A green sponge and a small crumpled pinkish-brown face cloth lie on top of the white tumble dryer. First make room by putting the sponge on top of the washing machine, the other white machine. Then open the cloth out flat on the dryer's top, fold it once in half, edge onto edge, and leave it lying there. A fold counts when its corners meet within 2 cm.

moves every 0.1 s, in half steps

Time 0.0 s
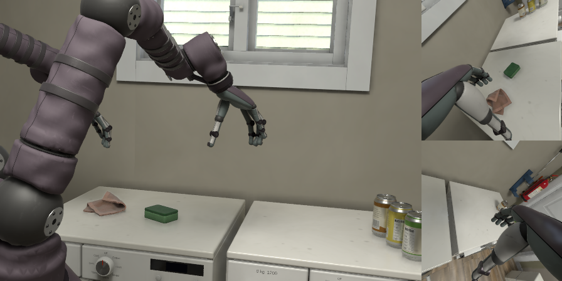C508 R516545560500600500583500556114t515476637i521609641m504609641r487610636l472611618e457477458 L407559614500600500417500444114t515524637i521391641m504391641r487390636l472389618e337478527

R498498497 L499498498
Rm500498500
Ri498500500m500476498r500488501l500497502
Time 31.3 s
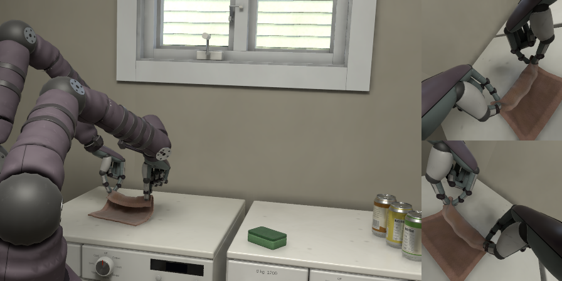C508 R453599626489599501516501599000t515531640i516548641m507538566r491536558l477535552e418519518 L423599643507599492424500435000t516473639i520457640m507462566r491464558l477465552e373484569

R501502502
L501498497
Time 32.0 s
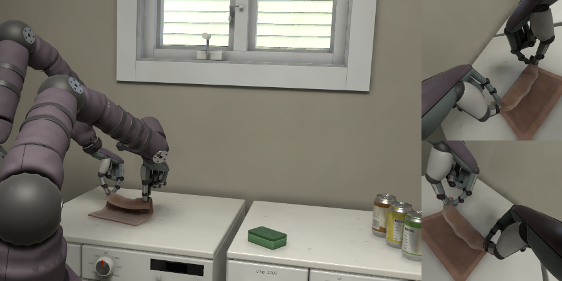C508 R452601625489599502516500599000t515531640i516548641m507538566r491536558l477535552e418518518 L422601642507599492424500434000t516473639i520457640m507462566r491464558l477465552e373484569

R466516448500498500500 L462514448
R463522447 L462520446500498500500
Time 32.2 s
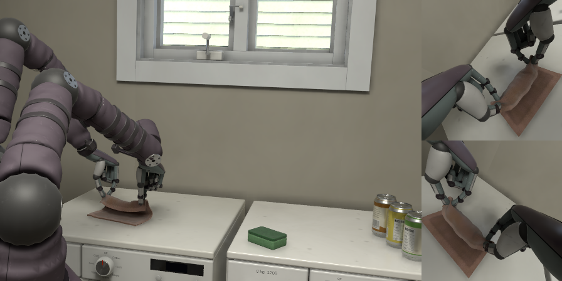C508 R449602620489599502516500599000t515531640i516548641m507538566r491536558l477535552e415514516 L418602637507599492425500434000t516473639i520457640m507462566r491464558l477465552e370483567

R467528450 L466526451
R478534464e479492492 L476534463
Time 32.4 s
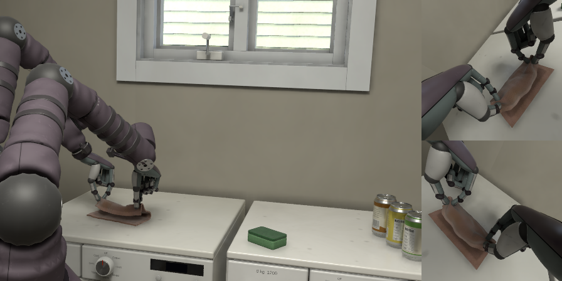C508 R446605616489599502515500599000t515531640i516548641m507538566r491536558l477535552e413512514 L415605633507599492425500434000t516473639i520457640m507462566r491464558l477465552e368483566

R488538479 L486536480
R500534496 L498536497
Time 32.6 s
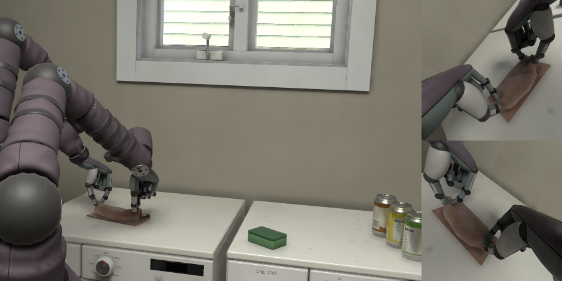C508 R446607615489599502515500599000t515531640i516548641m507538566r491536558l477535552e412512513 L414607632507599492425500434000t516473639i520457640m507462566r491464558l477465552e367483567

R502530503 L503530505
R507526508 L505526509
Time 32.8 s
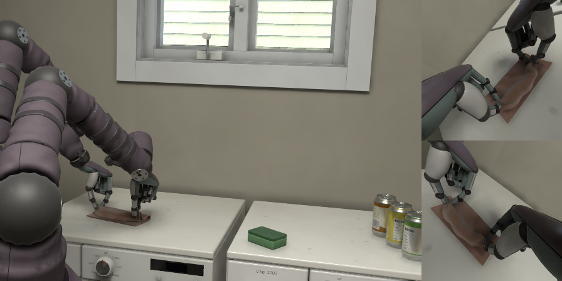C508 R446611616489599501515500599000t515531640i516548641m507538566r491536558l477535552e412513515 L415611633507599492425500434000t516473639i520457640m507462566r491464558l477465552e368485570

R505522509 L507522508
R505514504t501510497i501493496m500500502r500499503l500499503 L503514505t500491498i497506496m500501503r500501503l501501502
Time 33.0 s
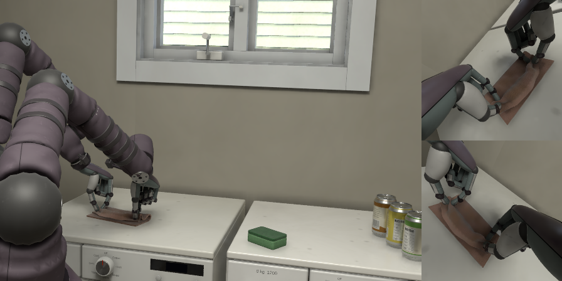C508 R446612616489599501515500599000t515531640i516548641m507538566r491536558l477535552e413515516 L415612633507599492425500434000t516473639i520457640m507462566r491464558l477465552e369486572

R502508499t500496499i500508499m500499506r500498506l500498505 L500506500t499502500i496491500m500503509r500503507l501503506
R500500493t499486500i499518500m500496510r500495509l501496508 L495500496t499510500i496478500m500501510r500502508l501502506
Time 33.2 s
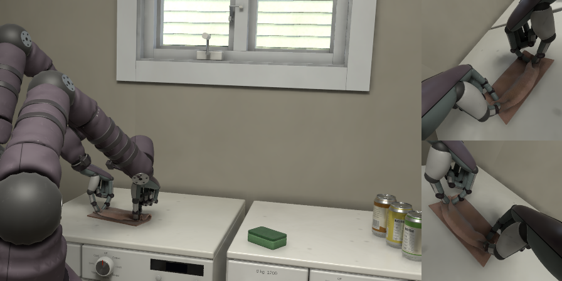C508 R447613617489599501515500599000t515531639i516552640m507537570r491534562l477534556e413515516 L415613634507599492425500434000t514473639i517452640m507465572r491466563l478467556e369487573

R498500489t499484500i499519500m500498510r500497509l501497507 L493498492t501512500i497476500m500500508r500501507l500501506
R498498489t499485500i499516500r500499507l500499506 L493498492t501512500i498482500m500499504r500501506l500501505
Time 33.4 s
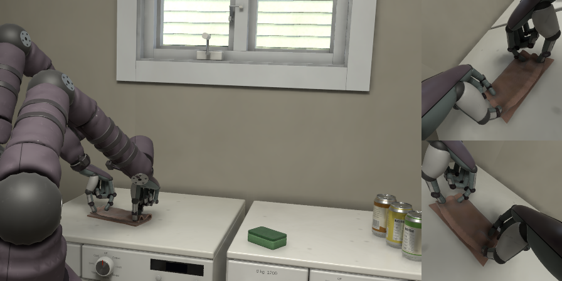C508 R447613616489599502515500599016t515519640i515565640m507535577r491532568l478531561e413515516 L414613633507599492425500434017t515482639i515435640m507464577r491467567l478467560e369487572

R498498489t500490500i500510500m500501504 L495498491t501508500i499490500m500501504
R498498489t500493500 L493498492i499494500
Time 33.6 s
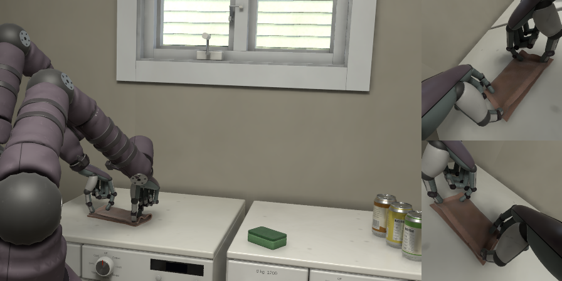C508 R446613616489599502515500599023t515515639i515570640m507535578r491532570l478532562e413515515 L414613633507599492425500434023t516485639i515431640m507464578r491468569l478468562e368486572

R498498489 L493498492
R498500489t500507499i500497499r500500499l500500499 L493498492t500495500i501502500
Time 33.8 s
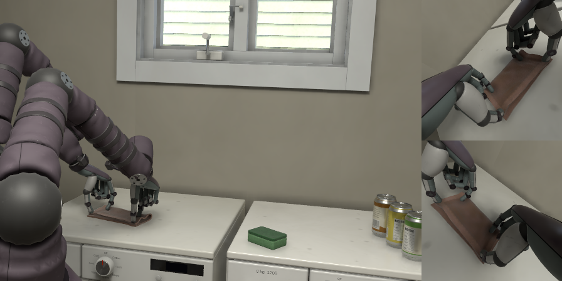C508 R446613615489599502515500599027t515512639i515572640m507535579r491532570l478532563e413514515 L414613632507599492425500434026t516487639i514428640m507465580r491468570l478468562e368486572

R498500489t501515498i501490498m500500497r500500496l500500497 L493498492t500488499i502510498m500500496r500500497l500499497
R498500489t501520497i501485496m500500496 L493498492t500483498i502516497r500500496
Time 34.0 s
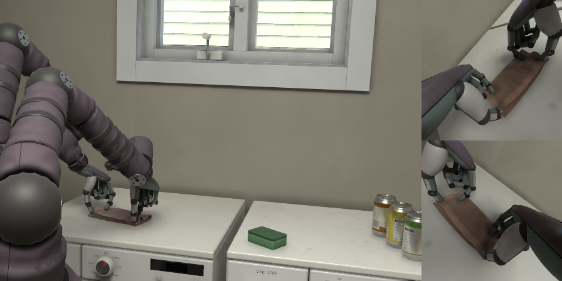C508 R446613614489599502515500599013t515522638i516566639m507535578r491532568l478532561e412514515 L413613632507599492425500434014t516479639i516435639m507465578r491468568l478468561e368486572

R498498489t501514498m500500496r500500496l500500497 L493498492m500500496l500500497
R498498489i500494499m500500496r500501496l500501497 L495498491t500492499i500507499m500500496r500499496l500499497
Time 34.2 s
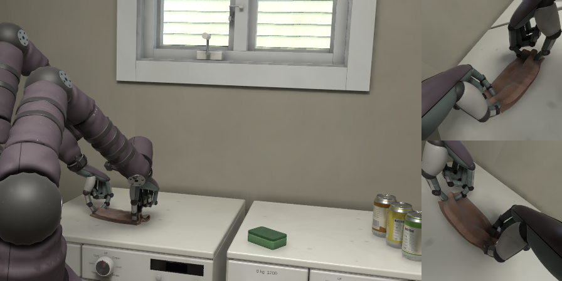C508 R446614613489599502515500599000t516531637i516558637m507535575r491532566l478532559e412513515 L412613632507599492425500434002t516471637i516443637m507465575r491468566l478468559e367486571

R498496489t500501501i500500502m500500496l500501497 L495498491t500498500i500501500m500500496
Rt500498501i500502502m500500496r500501497l500501497 Lt500500501i500499502m500500496r500499497l500499497
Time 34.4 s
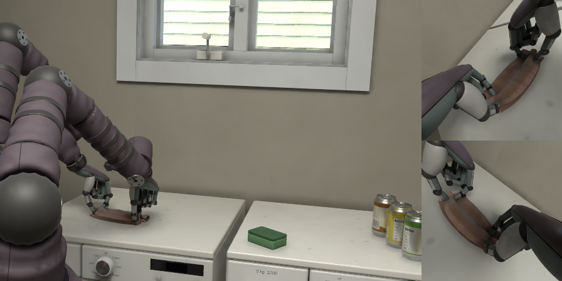C508 R446613613489599502515500599000t516532637i516558638m507536573r491533564l478533557e412513514 L412613631507599492425500434000t516469637i516444637m507465573r491467564l478467557e367486571

Rm500500496r500501497l500501497 Lt499502501i499498502m500500496r500499497l500499497
Rt499498501i499501501m500501497 Lm500499497
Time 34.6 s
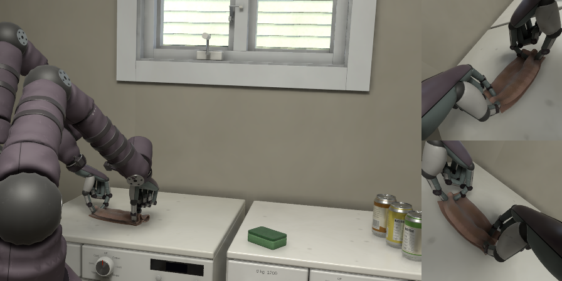C508 R446613613489599502515500599002t516530638i516560639m507536570r491534561l478533555e412513514 L412613631507599492425500434002t515471638i516442639m507465570r491466562l478466555e367486571

Rt499498501m500501500r500501500l500501500 Lm500499500r500499500l499500500
Ri500501501m500500503r500500502l500500502 Lt500501501m500500503r500500502l500501502
Rm500499504r500499503l500499503 Lt500501501i500499501m500500504r500501503l500501503
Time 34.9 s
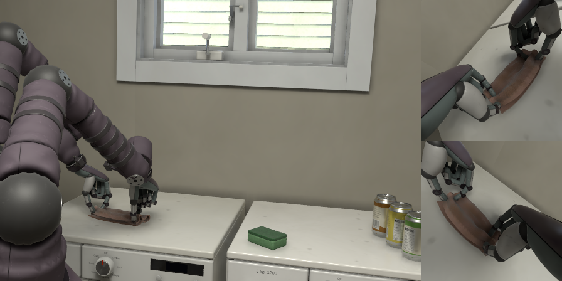C508 R446613613489599502515500599005t515529639i515560640m507536571r491534562l478534556e412513514 L412613631507599492425500434003t515471639i515442639m507464571r491466562l477466556e367486571

Rm500499504r500499504l500499503 Lt500501501m500500504r500501503l501501503
Rt500499501m500500504l500499503 L499496498m500500504r500501503l500501503
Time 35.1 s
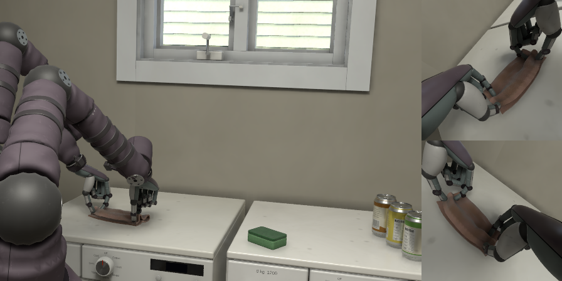C508 R446613613489599502515500599004t515528639i516560640m507535573r491533564l478533558e412513514 L412613631507599492425500434004t515472639i515441640m507464573r491467564l478467558e367486571

R499496498i500501501m500500503r500499503 L499494498r500501503
R499494498m500500502l500499502 L499492498m500500502l500500502
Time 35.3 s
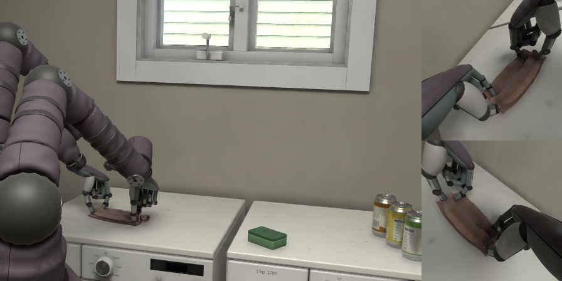C508 R446613613489599501515500599005t515528639i516561640m507535576r491533566l478532559e412513514 L412613631507599492425500434005t515472639i515441640m507465576r491467566l478468559e367486571

R499490498m500500502 L499490498m500500502r500500502
R501480497t500501500i500499500r500500501 L501480497l500500501
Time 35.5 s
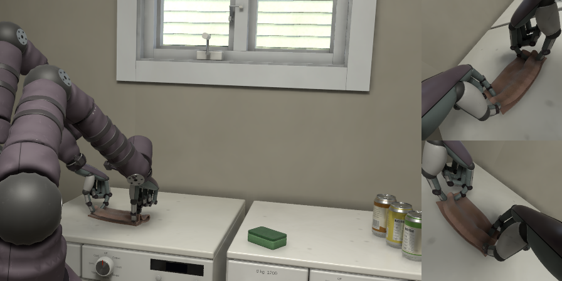C508 R446613613489599501515500599006t515528640i516561641m507535576r491532567l478532560e412512514 L412613631507599492425500434005t515472640i515441640m507465576r491467567l478468560e367485570

R500464496 L500464496r500500501
R503438489r500500501e495474480 L492438495
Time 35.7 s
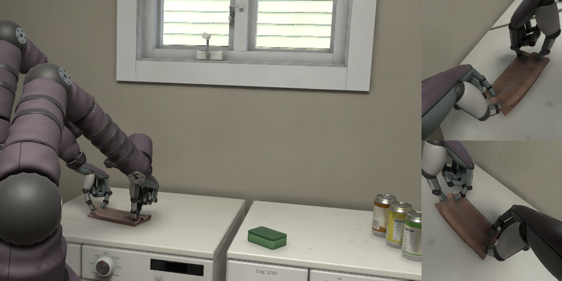C508 R446611613489599502515500599005t515528640i516561641m507535577r491532567l478532560e412511513 L412611631507599492425500434005t515472640i515441640m507465577r491467568l478468561e367484569

R508412479t500492500i500503500m500500502r500500503l500500502e492458467 L480412494
R515396463t500488500i500507500 L463396492t500511500i500492500m500500502r500501502l500501502
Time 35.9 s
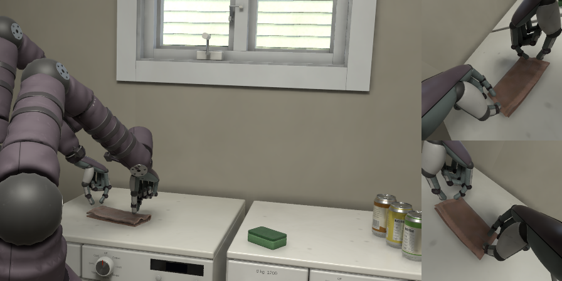C508 R446604612489599502515500599006t515527640i516561641m507535578r491532569l478532561e411508511 L411604631507599492425500434005t515472640i515441640m507465578r491467568l478468561e365482564

R522392447i499506500 L446392488
R524404443 L440404490
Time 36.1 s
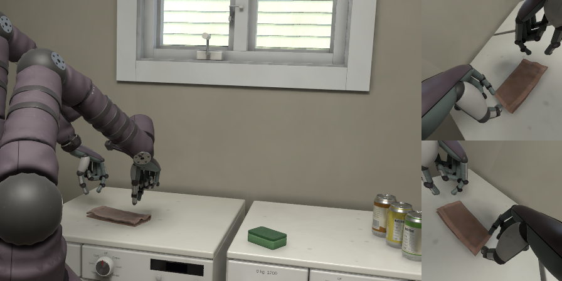C508 R447598609490599502515500599016t515520640i516565641m507535579r491532570l478532562e411503506 L408597630507599492425500434012t515478640i515437640m507465579r491468569l478468562e361479557

R523422449 L447422490
R515446463 L463446492
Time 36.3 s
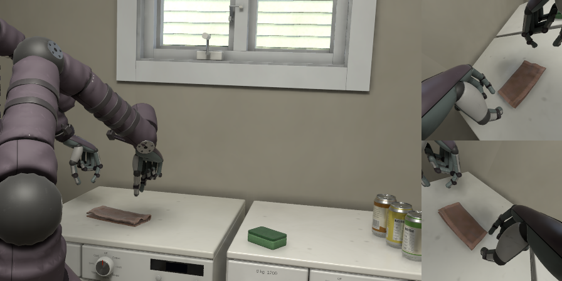C508 R450590605490599502515500599019t515517640i515567641m507535579r491532570l478532562e411498502 L403589630507599493425501434019t515483640i515433640m507465579r491468570l478469563e357477551

R508470479 L478470495
hold
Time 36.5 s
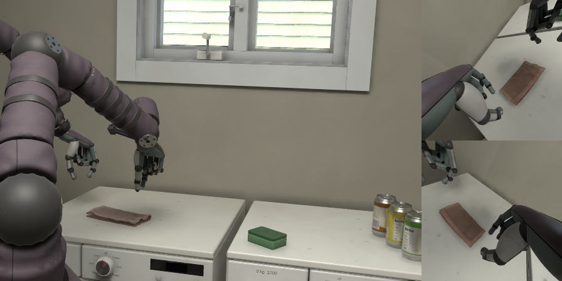C508 R451585601489599502515500599019t515517640i515567641m507535579r491532570l478532562e412495500 L400585629507599492425500434020t515483640i515433640m507465579r491468570l478469563e355476548

hold
hold
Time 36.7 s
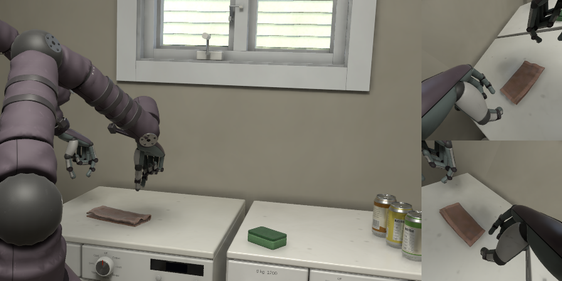C508 R451585601489599502515500599019t515517640i515567641m507535579r491532570l478532562e412495500 L399585629507599492425500434020t515483640i515433640m507465579r491468570l478469563e355476548

hold
hold
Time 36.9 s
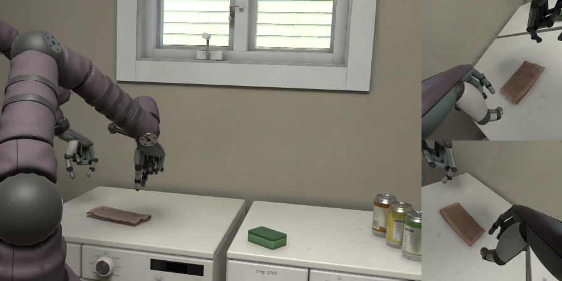C508 R451585601489599502515500599019t515517640i515567641m507535579r491532570l478532562e412495500 L399585629507599492425500434020t515483640i515433640m507465579r491468570l478469563e355476548

hold
hold
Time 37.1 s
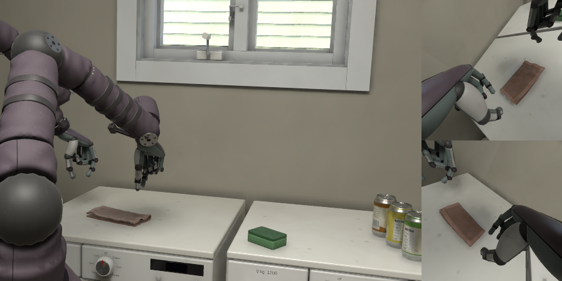C508 R451585601489599502515500599019t515517640i515567641m507535579r491532570l478532562e412495500 L399585629507599492425500434020t515483640i515433640m507465579r491468570l478469563e355476548

hold
hold
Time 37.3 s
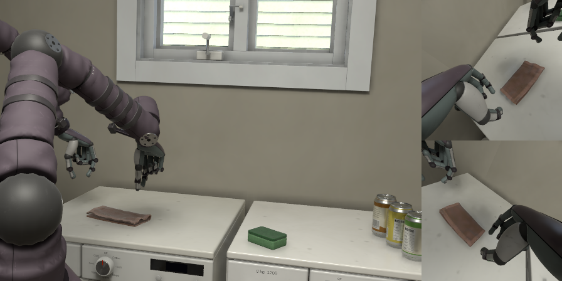C508 R451585601489599502515500599019t515517640i515567641m507535579r491532570l478532562e412495500 L399585629507599492425500434020t515483640i515433640m507465579r491468570l478469563e355476548

done
